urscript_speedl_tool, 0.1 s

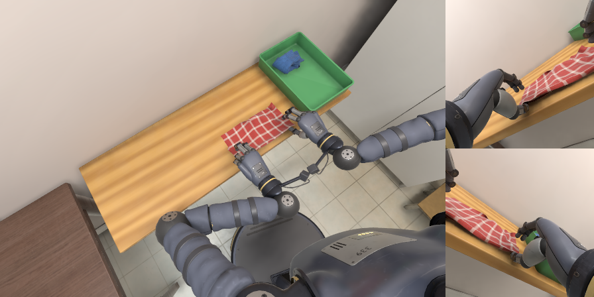R 230 719 359, -36 78 51, -45 -63 64, 37, tips 15 21 124, 24 73 125, 6 73 125, -10 40 64, -21 40 56. L 63 719 242, -36 78 51, 44 63 -64, 37, tips 15 -21 125, 24 -72 126, 6 -73 125, -10 -40 63, -21 -39 57. Base. Camera 751, -1 94 34, 100 1 0

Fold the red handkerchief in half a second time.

speedl(in_tool([0.001, 0.034, -0.083, 0.37, 0.07, -0.06]), a=5) # right
rq_move(121) # right
set_thumb([0.000, 0.000, 0.000]) # right
set_index([0.000, 0.000, 0.000]) # right
set_middle([0.000, 0.000, 0.000]) # right
set_ring([0.001, -0.003, 0.010]) # right
set_little([0.004, -0.002, 0.024]) # right
speedl(in_tool([-0.004, -0.016, -0.103, -0.30, 0.00, 0.11]), a=5) # left
rq_move(121) # left
set_thumb([0.000, 0.000, 0.000]) # left
set_index([0.000, 0.000, 0.000]) # left
set_middle([0.000, 0.000, 0.000]) # left
set_ring([0.000, 0.000, 0.000]) # left
set_little([0.000, 0.000, 0.000]) # left
set_base([0.000, 0.000, 0.00])
